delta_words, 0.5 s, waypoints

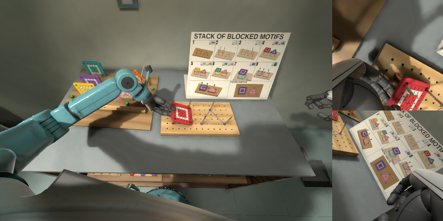R 552 400 273, -7 99 10, -50 -12 86, 9, tips 18 30 107, 18 64 107, 7 43 74. L 23 452 317, 92 28 -26, 24 -95 -18, 14, tips 16 -33 124, 24 -62 126, 7 -62 125. Base. Head 14 55. Camera 522, 0 82 57, 100 0 0

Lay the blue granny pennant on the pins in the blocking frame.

R right 0 open 1t500500500i500500500m500500500 L left 28 up 52 away 10 tipaway 2 cw 1 tipleft 1 open 7t499505501i500497499m500496500 B500500500 E500500
